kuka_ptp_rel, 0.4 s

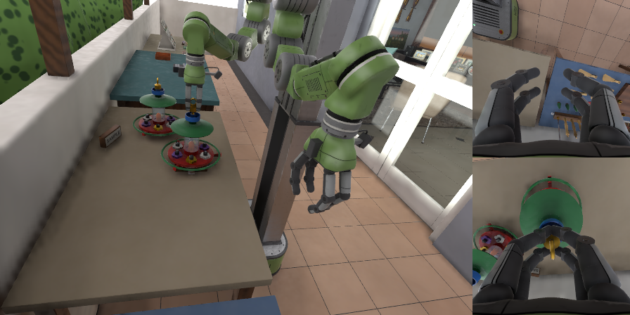R joints -51 -14 73 53 122 146 86, 344 131 242, 0 0 -100, 6 100 0, 0, tips 19 -3 146, 18 4 146, -18 6 146, -18 -4 146. L joints 83 -3 75 41 61 -149 -100, 135 655 284, 0 0 -100, -21 98 0, 36, tips 18 26 147, 18 -26 147, -18 -26 147, -18 26 147. Torso joints 848. Base. Camera 404 1004 611, -23 -81 -54, -97 19 13

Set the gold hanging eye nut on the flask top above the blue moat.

R: PTP_REL {A1 0.00, A2 0.37, A3 -1.98, A4 0.91, A5 1.18, A6 -1.49, A7 1.17}
L: PTP_REL {A1 -0.05, A2 0.05, A3 -0.04, A4 -0.02, A5 -0.04, A6 0.02, A7 0.02}
